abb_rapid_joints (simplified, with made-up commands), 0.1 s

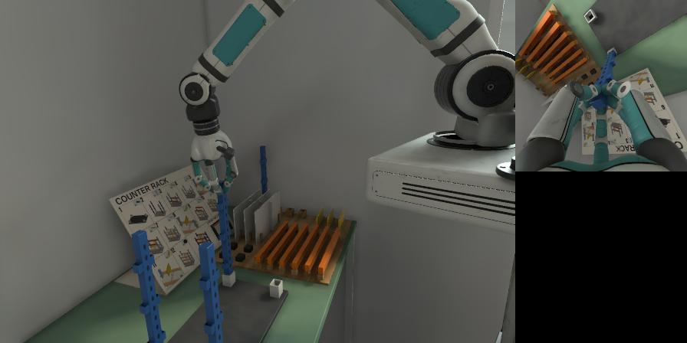R joints -31 34 100 -14 51 18, 545 235 1116, 5 -19 -98, 92 38 -3, 12, tips 0 -14 146, 14 -5 147, 8 12 145, -8 11 145, -16 -5 147. Torso joints 875. Base. Camera -92 719 1368, 69 -67 -26, -71 -71 -5
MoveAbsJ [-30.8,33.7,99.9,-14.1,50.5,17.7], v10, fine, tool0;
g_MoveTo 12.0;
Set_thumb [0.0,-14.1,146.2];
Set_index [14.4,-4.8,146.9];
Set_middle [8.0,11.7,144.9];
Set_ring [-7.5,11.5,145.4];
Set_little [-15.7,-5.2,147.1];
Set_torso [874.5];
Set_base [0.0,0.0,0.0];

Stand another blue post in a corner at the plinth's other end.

MoveAbsJ [-30.9,34.2,99.9,-14.2,50.0,17.9], v40, fine, tool0;
g_MoveTo 0.0;
Set_thumb [0.0,6.9,132.2];
Set_index [-13.6,3.6,127.4];
Set_middle [8.9,-9.2,133.9];
Set_ring [-7.5,-9.5,134.4];
Set_little [13.7,1.5,126.6];
